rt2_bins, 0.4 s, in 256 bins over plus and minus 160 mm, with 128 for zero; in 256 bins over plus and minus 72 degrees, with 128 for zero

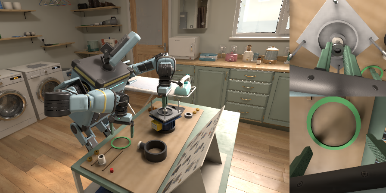R 368 -208 56, -3 -6 -100, -96 -27 4, 107. L 528 14 172, 1 -2 -100, 15 -99 2, 22. Base. Camera 931 -845 633, -49 78 -39, 86 52 -5

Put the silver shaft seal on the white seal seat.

0 128 128 128 128 128 128 6 128 128 113 128 128 128 227 128 128 128
